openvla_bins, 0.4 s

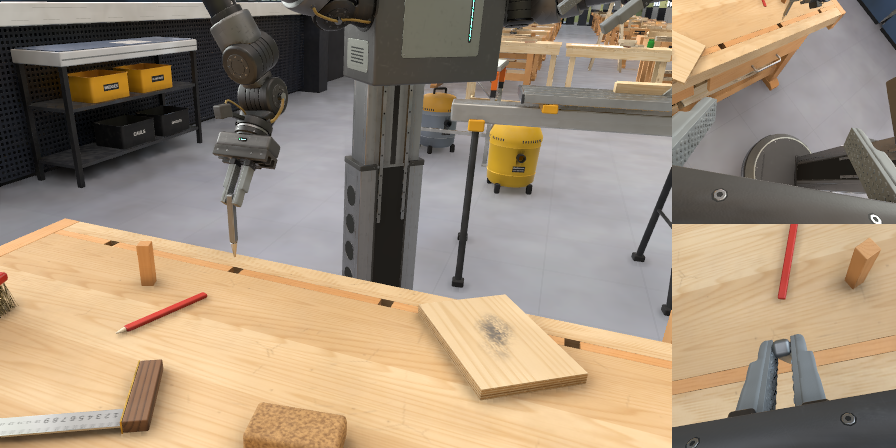R -188 -46 995, -24 94 -23, -93 -15 35, 13. L 455 -380 999, -78 61 15, -30 -57 76, 110. Camera 485, 2 -92 -38

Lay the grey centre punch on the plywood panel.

124 130 112 106 168 113 0 128 128 128 128 128 128 255
